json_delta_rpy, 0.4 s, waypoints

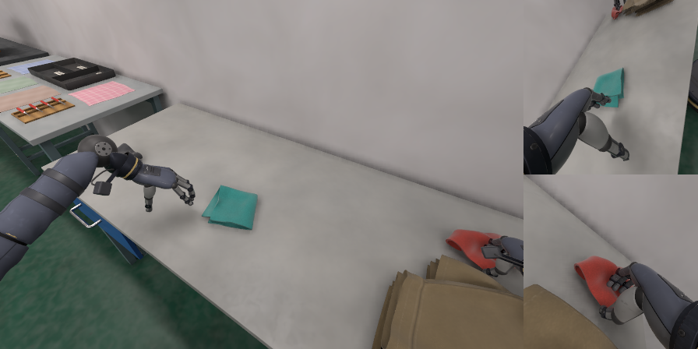R 422 -592 824, 18 -11 -98, 82 -53 21, 38, tips 15 20 124, 21 73 125, 4 73 125, -12 74 121, -28 76 109. L 559 261 893, 0 0 -100, -26 96 0, 96, tips 15 11 124, 21 -102 126, 4 -105 125, -13 -105 121, -28 -102 104. Base. Head 0 42. Camera 133 1 1388, 74 0 -67, 0 -100 0

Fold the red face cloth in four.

{"right": {"position": {"x": 5.3, "y": -3.5, "z": -1.6}, "rotation": {"roll": 0.2, "pitch": 0.4, "yaw": 0.0}, "grip": 0.25, "thumb": {"thumb_x": 0.0, "thumb_y": 8.1, "thumb_z": 0.0}, "index": {"index_x": 0.0, "index_y": -6.7, "index_z": 0.0}, "middle": {"middle_x": -0.1, "middle_y": -8.2, "middle_z": 0.0}, "ring": {"ring_x": 0.0, "ring_y": -7.3, "ring_z": 0.0}, "little": {"little_x": -0.1, "little_y": -8.7, "little_z": 0.0}}, "left": {"position": {"x": 0.6, "y": -0.6, "z": -0.1}, "thumb": {"thumb_x": 0.1, "thumb_y": 0.0, "thumb_z": 0.5}, "index": {"index_x": 0.5, "index_y": -2.8, "index_z": -1.2}, "middle": {"middle_x": 0.0, "middle_y": 0.1, "middle_z": 0.0}, "ring": {"ring_x": 0.0, "ring_y": -0.1, "ring_z": 0.0}, "little": {"little_x": -0.2, "little_y": -1.7, "little_z": -0.4}}}
